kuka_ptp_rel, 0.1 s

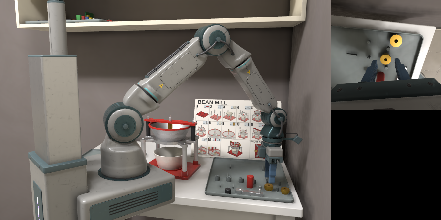R joints 22 43 -1 100 1 36 15, 548 -196 54, 0 1 -100, -62 -78 -1, 42. Torso joints 488. Base. Camera -401 -861 495, 58 80 -17, 81 -59 0

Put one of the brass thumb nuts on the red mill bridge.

PTP_REL {A1 -0.10, A2 1.08, A3 0.00, A4 -0.11, A5 0.04, A6 -0.95, A7 0.06}
